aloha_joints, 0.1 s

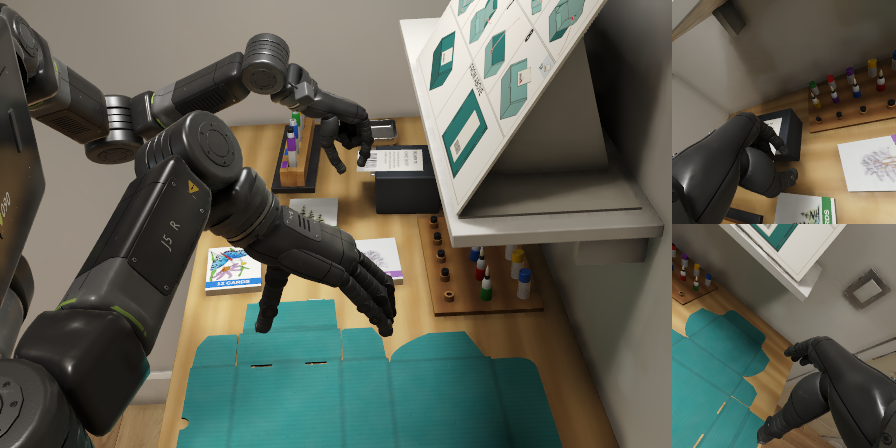R joints 90 60 -78 133 61 -87 72, 407 -200 262, 0 0 -100, 100 0 0, 96, tips 15 -12 123, 21 106 124, 4 106 125, -13 107 122, -28 104 102. L joints 18 42 -6 111 28 -81 38, 492 363 125, 10 -8 -99, -94 -32 -7, 10, tips 15 -29 124, 15 -64 125, 7 -43 74, -10 -40 66, -21 -39 59. Torso joints 313. Base. Camera 384 -882 807, 5 84 -54, 99 -9 -5
[0.310, 0.730, -0.101, 1.941, 0.480, -1.411, 0.658, 0.10, 0.015, -0.029, 0.124, 0.015, -0.064, 0.125, 0.007, -0.043, 0.074, -0.010, -0.040, 0.066, -0.021, -0.039, 0.059, 1.564, 1.046, -1.361, 2.326, 1.062, -1.515, 1.260, 1.00, 0.015, -0.012, 0.123, 0.021, 0.106, 0.124, 0.004, 0.106, 0.125, -0.013, 0.107, 0.122, -0.028, 0.104, 0.102, 0.313, 0.000, 0.000, 0.000]

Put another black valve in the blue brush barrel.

[0.405, 0.637, -0.220, 1.895, 0.390, -1.402, 0.666, 0.10, 0.015, -0.029, 0.124, 0.015, -0.064, 0.125, 0.007, -0.043, 0.074, -0.010, -0.040, 0.066, -0.021, -0.039, 0.059, 1.563, 1.047, -1.361, 2.326, 1.063, -1.514, 1.259, 1.00, 0.015, -0.012, 0.123, 0.021, 0.106, 0.124, 0.004, 0.106, 0.125, -0.013, 0.107, 0.122, -0.028, 0.104, 0.102, 0.313, 0.000, 0.000, 0.000]
